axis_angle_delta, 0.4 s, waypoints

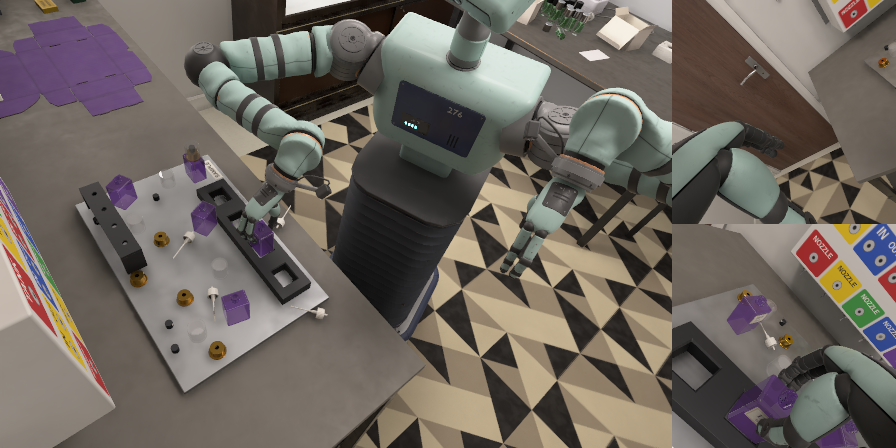R 475 -193 85, 1 1 -100, 93 -37 1, 29, tips 12 18 104, 20 59 105, 6 59 105. L 413 228 311, 0 0 -100, -100 0 0, 81, tips 13 10 103, 18 -89 104, 3 -90 105. Base. Camera 905 119 784, -60 -22 -77, -49 86 14

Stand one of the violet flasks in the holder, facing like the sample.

right position: 0.0 -0.1 -1.9; rotation: 0.33 -0.93 -0.17 0.1; gripper: 1.4; thumb: 0.1 1.7 -0.4; index: -0.1 -0.8 -0.2; middle: -0.1 -0.8 -0.3
left position: 0.0 -0.1 0.0; rotation: 0.76 0.65 0.01 0.4
base: 0.0 0.0 0.0
